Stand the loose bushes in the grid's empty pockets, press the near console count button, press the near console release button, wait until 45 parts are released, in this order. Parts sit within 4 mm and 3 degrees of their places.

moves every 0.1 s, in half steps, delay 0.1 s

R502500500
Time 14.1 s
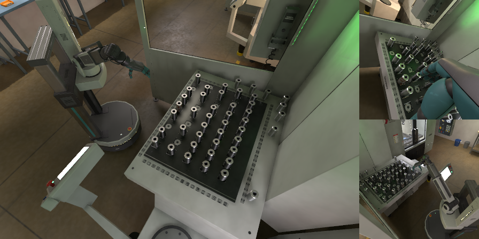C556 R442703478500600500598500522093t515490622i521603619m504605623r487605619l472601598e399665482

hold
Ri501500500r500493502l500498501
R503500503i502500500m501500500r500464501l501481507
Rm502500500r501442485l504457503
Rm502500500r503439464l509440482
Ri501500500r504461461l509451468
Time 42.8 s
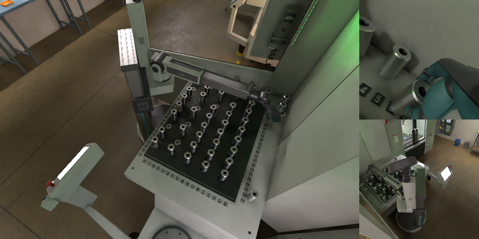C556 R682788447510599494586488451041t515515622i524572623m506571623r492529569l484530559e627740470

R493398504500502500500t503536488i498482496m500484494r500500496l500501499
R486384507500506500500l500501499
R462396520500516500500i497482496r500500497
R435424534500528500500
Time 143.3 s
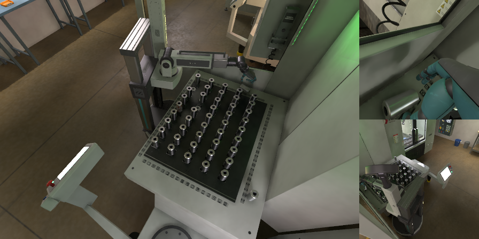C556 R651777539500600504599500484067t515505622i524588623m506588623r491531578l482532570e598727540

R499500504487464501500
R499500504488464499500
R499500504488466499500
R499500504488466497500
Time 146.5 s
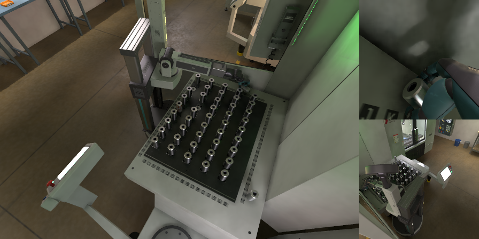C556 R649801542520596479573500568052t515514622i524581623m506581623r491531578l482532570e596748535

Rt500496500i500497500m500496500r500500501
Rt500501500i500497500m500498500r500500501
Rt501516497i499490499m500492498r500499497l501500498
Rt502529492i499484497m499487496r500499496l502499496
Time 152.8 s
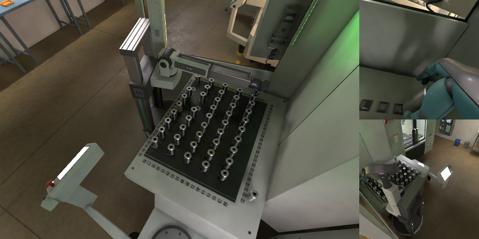C556 R667787522480595523573499568066t515507622i523588623m506588623r491532580l482532571e636740496

R478516507r500500501
R478516505
R481518504
R483518502r501499499
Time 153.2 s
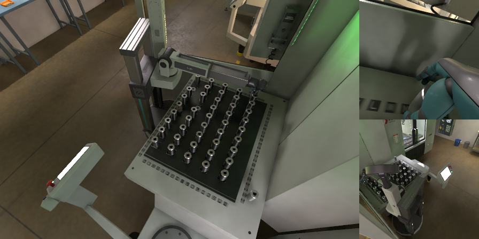C556 R662787523481595523573498569066t515507622i523588623m506588623r490532581l482532571e632740498

R487518501
R487516503
R489514504r501498496
R491508502r501498495
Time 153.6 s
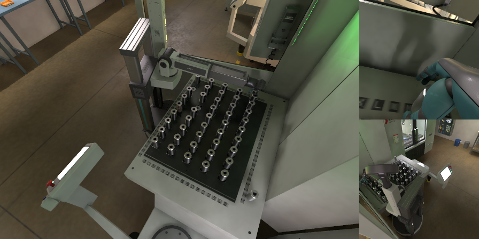C556 R661787524481595523573498568066t515507622i523588623m506588623r491532582l482532571e629740499

R496504501
Rr501498496
R498504500r500499496
hold
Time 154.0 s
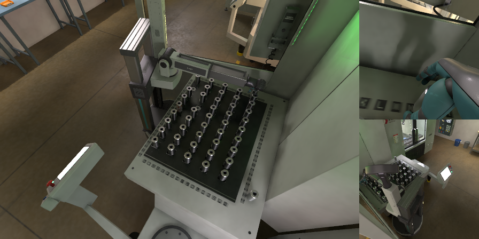C556 R660787524479595523573499568066t515507622i523588623m506588623r492531578l482532571e629740499

hold
R500472500
R500440500500502502500
R503424497497510497500r500500501
R508426494491520494500
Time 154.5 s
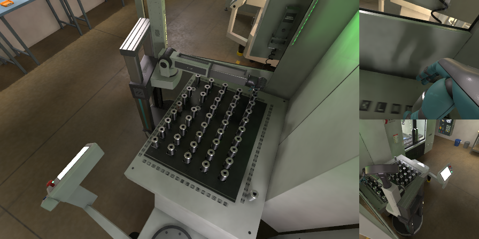C556 R660781524478595523573500568066t515507622i523588623m506588623r492531577l481532570e629734499

R510446492488528491500
R512472493488532491500
R512488491486534491500
R512496491483534492500
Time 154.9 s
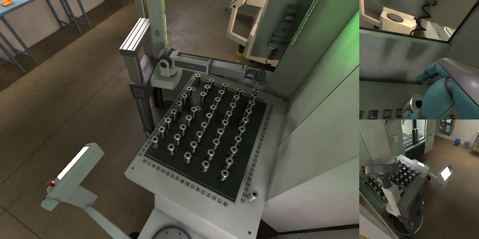C556 R662769523488597519585500553066t515507622i523588623m506588623r492531578l481532571e623723503

R512500491483532494500
R514502491483532494500
R514506493483532494500
R512510493485528494500
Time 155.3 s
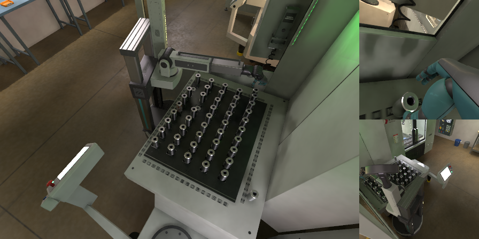C556 R665769520496599510595501531066t515507622i523588623m506588623r492531578l481532571e618721510

R510516494488522497500
R507518496492516498500
R505512497494508499500
R502506499
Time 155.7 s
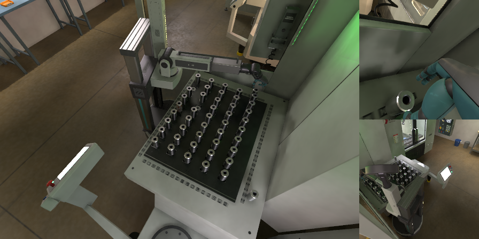C556 R667772519499600502599500514066t515507622i523588623m506588623r492531578l481532571e617723516

hold
hold
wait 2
R500502500
hold
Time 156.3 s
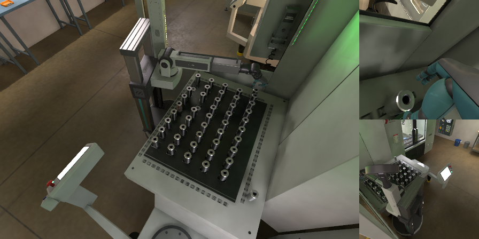C556 R668772519500600500599500514066t515507622i523588623m506588623r492531578l481532571e617724517

R500502500
hold
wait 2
R500518498
R501534496t500502500i500498500m500498500
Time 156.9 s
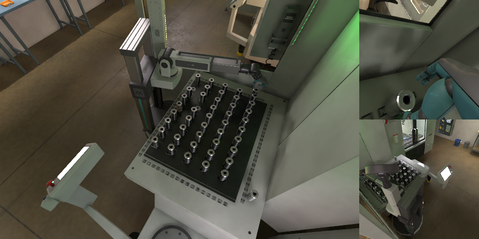C556 R668773519500600500599500514066t515507622i523588623m506588623r492531578l481532571e617724517

R501546496t500504500
R500552498t500511499i500495500m500495499r500500497l501500498
R500548498t500502500i500498500m500498500r499500500l501500500
R500540498t500501500i500498500m500498500
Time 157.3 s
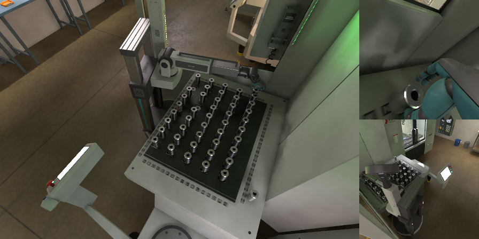C556 R668783519500600500599500514056t515513622i523584623m506585623r492531577l482532570e617732517

R500528498t501510499i500493500m500493500r500500499l501500499
R500518500t500499500i500498500m500497500r500500501l500501501
R500510500t500501500i500498500m500498500
Rt500497500i500502500m500502500
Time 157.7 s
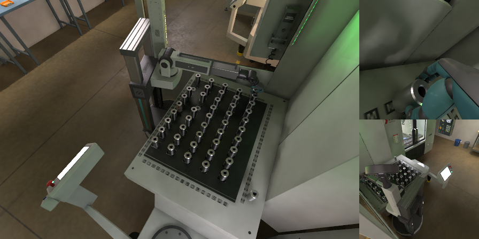C556 R667789519500600500599500514049t515515622i523580623m506580623r491531578l481532570e617737517

Rt500499500
Rl501500500
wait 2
Rt500503500i500497500m500497500
Rt500505500i500496500m500495500
Ri500496500
Rt500499500i500496500m500495500
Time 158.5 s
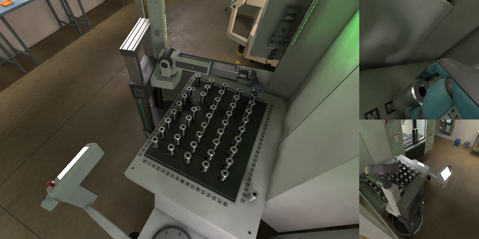C556 R668789519500600500599500514048t515516622i523579623m506579623r491531579l482532570e617738517

Rt500497500i500495500m500495500
Ri500495500
Rt500505500i500497500m500498500r500500499
Rt501519497i499492499m500492498r500499497l501499498
Rt502530491i499486497m500486495r500499496l502499496
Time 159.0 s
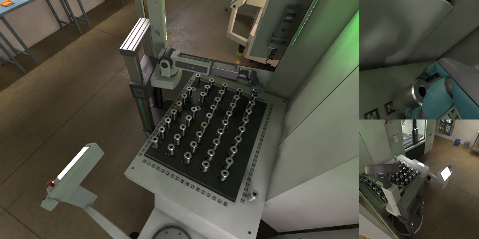C556 R668789519500600500599500514045t515514622i524575623m506574623r491531579l482532570e617737517

R500500498t503532489i498483496m500484494r500499496
Rt503533489i498480496m500482494r500499496l502499496
Rr500499496l501499496
Rr500499496l501499496
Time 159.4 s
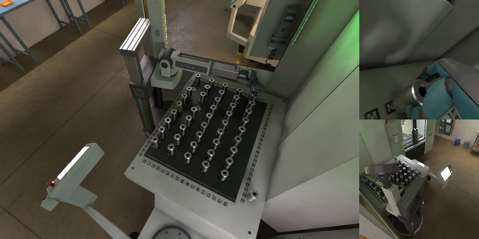C556 R668789519500600500599500514040t515518622i524574623m506573622r492530574l483531565e617738517

Rr500499496l501499496
Rr500499496l501500496
Rr500499496
Rr500499496
R500498498r500500496l500501498
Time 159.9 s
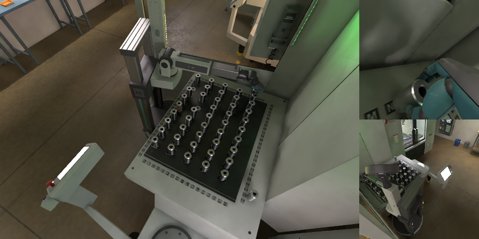C556 R668789519500600500599500513040t515518622i524574623m506573622r492528569l484530559e617738517

hold
hold
R500484498r500500497
R500466498
R500442500
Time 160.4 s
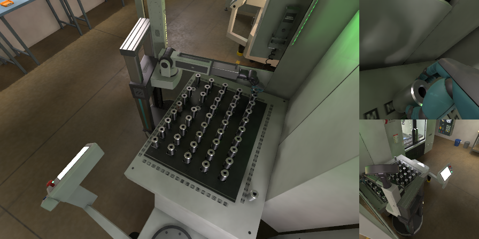C556 R668788519499600500599501514040t515517622i524573623m506573623r492528566l483531557e617737517

R498418500
R498402500
R500398498
R500406500
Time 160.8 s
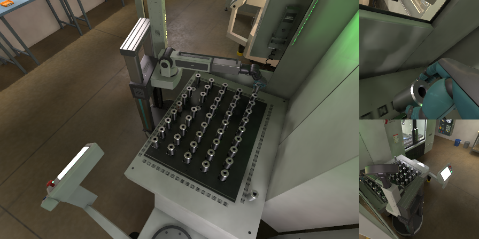C556 R668772519500600500599500513040t515517622i524573623m506572623r492528565l483531557e617725517

R500422500
R500452500
R499478498
hold
